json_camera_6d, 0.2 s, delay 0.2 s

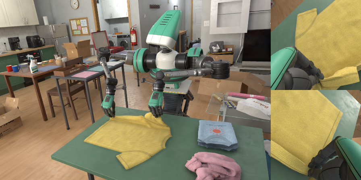R -148 166 1281, 20 83 53, -44 56 -71, 0, tips 16 39 125, 22 52 126, 6 52 126, -13 47 122, -27 49 110. L 114 138 1109, 20 83 52, 44 -55 71, 0, tips 11 -49 123, 22 -49 125, 2 -54 127, -12 -46 122, -27 -49 110. Base. Camera 628, -9 -94 -34
{"right": {"position": [-0.148, 0.166, 1.281], "rotation": [0.877, 0.086, -0.472, -0.435, 0.558, -0.706], "gripper": 0.000, "thumb": [0.016, 0.039, 0.125], "index": [0.022, 0.052, 0.126], "middle": [0.006, 0.052, 0.126], "ring": [-0.013, 0.047, 0.122], "little": [-0.027, 0.049, 0.110]}, "left": {"position": [0.114, 0.138, 1.109], "rotation": [-0.877, -0.090, 0.473, 0.439, -0.551, 0.709], "gripper": 0.000, "thumb": [0.011, -0.049, 0.123], "index": [0.022, -0.049, 0.125], "middle": [0.002, -0.054, 0.127], "ring": [-0.012, -0.046, 0.122], "little": [-0.027, -0.049, 0.110]}, "base": [0.000, 0.000, 0.000]}

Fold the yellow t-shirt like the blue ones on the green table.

{"right": {"position": [-0.153, 0.168, 1.273], "rotation": [0.877, 0.093, -0.471, -0.412, 0.648, -0.640], "gripper": 0.000, "thumb": [0.022, 0.087, 0.095], "index": [0.018, 0.024, 0.111], "middle": [0.005, 0.038, 0.118], "ring": [-0.012, 0.048, 0.122], "little": [-0.027, 0.049, 0.110]}, "left": {"position": [0.100, 0.155, 1.086], "rotation": [-0.840, -0.113, 0.530, 0.485, -0.592, 0.644], "gripper": 0.000, "thumb": [0.022, -0.089, 0.097], "index": [0.018, -0.024, 0.112], "middle": [0.006, -0.035, 0.117], "ring": [-0.012, -0.046, 0.122], "little": [-0.027, -0.049, 0.110]}, "base": [0.000, 0.000, 0.000]}
